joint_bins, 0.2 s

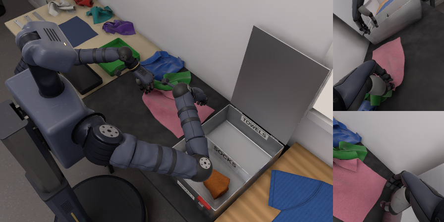R joints 56 44 -63 111 38 -77 54, 554 -156 953, 0 0 -100, 99 12 0, 44, tips 15 17 124, 21 76 125, 4 77 126, -12 78 122, -27 80 109. L joints 40 40 -52 102 70 -63 -26, 495 111 874, 0 0 -100, -35 94 0, 1, tips 17 -37 125, 19 -53 126, 5 -52 127, -13 -47 122, -28 -49 109. Torso joints 737. Base. Camera -125 -738 2062, 41 46 -79, 73 -68 -1

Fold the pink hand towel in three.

128 128 128 128 128 128 128 119 128 128 128 128 128 128 128 128 128 128 128 128 128 128 128 124 135 130 131 133 130 120 0 128 128 128 128 128 128 128 128 128 128 128 128 128 128 128 128 128 128 128
